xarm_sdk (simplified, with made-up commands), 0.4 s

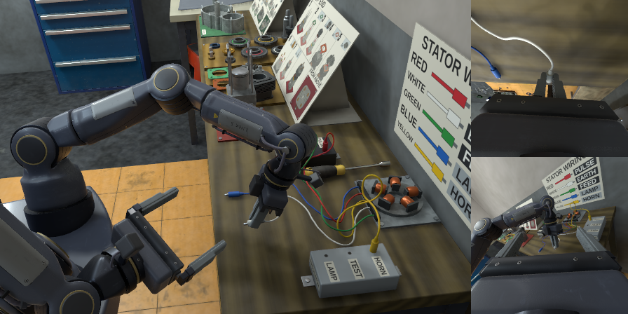R 339 -228 251, 86 51 -7, 44 -80 -40, 110. L 497 -63 51, -36 11 -93, -25 -97 -1, 12. Camera 280 -736 737, 21 78 -58, 96 -29 -4
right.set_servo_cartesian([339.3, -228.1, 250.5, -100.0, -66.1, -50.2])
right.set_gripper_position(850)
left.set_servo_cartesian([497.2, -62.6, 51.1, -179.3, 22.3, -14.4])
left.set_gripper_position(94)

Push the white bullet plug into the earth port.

right.set_servo_cartesian([339.0, -227.9, 250.6, -100.0, -66.1, -50.3])
left.set_servo_cartesian([526.1, -22.5, 93.5, -178.8, 5.4, -13.1])
left.set_gripper_position(2)
